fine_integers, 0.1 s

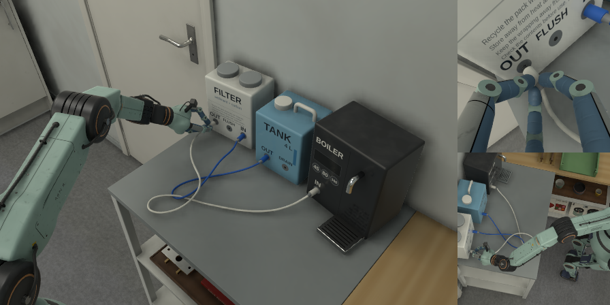R 638 442 59, 82 -9 -56, -51 -53 -67, 6, tips 0 -7 145, 11 9 147, -9 8 146. Camera 132 -526 943, 38 63 -68, 83 -55 -4
63766,44169,5861,-21422,12470,-11987,615,0,-693,14485,1092,909,14675,-944,755,14560

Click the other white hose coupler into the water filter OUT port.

64512,44438,5568,-22271,11357,-14481,0,0,-451,14379,300,196,14254,-382,242,14279
